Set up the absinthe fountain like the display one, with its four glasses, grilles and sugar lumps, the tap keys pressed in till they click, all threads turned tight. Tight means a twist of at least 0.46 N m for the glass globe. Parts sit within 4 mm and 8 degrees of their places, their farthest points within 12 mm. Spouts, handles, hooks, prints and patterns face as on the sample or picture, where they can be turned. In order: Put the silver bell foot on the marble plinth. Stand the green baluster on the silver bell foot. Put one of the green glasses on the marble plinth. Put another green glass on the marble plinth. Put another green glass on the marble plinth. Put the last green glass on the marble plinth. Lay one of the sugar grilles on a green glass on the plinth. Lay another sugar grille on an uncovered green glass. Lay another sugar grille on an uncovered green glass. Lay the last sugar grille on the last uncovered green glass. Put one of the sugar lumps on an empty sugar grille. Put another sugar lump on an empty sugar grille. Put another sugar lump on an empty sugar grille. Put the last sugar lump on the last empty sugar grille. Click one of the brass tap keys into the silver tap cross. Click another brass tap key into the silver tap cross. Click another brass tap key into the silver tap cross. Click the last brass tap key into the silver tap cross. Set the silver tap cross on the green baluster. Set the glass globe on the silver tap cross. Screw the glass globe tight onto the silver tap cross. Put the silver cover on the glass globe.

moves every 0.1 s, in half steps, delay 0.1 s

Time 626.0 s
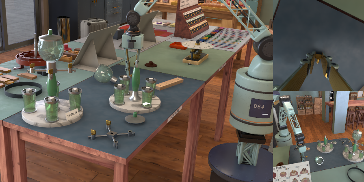C521 R501678792501600500598499481023e582508785

hold
hold
hold
hold
R500500500500500500513
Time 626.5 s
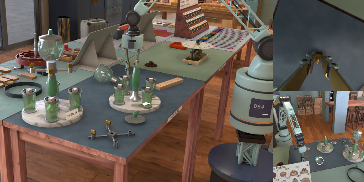C521 R501678792501600500598499481023e581509785

hold
hold
hold
hold
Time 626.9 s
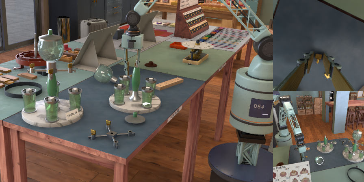C521 R501678792501600500598499481036e582509785

hold
R502492500494500502500
R502484500486500503500
R502480500473500506503
R500486500465500507500
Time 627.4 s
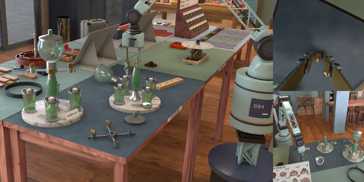C521 R501676792499600491598499482036e584507789

R502490504459500507500
R504492506457500507500
R505496510457500509500
R505498510457502509504
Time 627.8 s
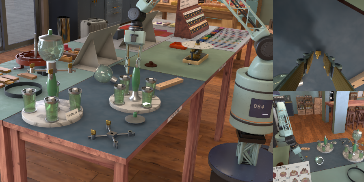C521 R502674793495594468598499482039e585507800

R503500512457502509500
R503500512457500507500
R503500512457500507500
R501500512457500509503
